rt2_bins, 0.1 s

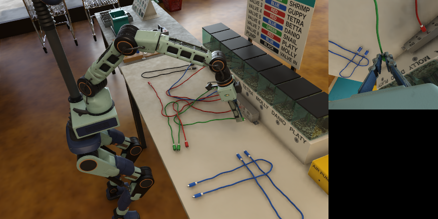R 590 -398 133, 28 -19 -94, 56 83 0, 13. Base. Camera 72 -1158 929, 19 75 -63, 94 -33 -10

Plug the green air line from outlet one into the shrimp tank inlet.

0 129 136 128 128 128 130 255 128 128 128
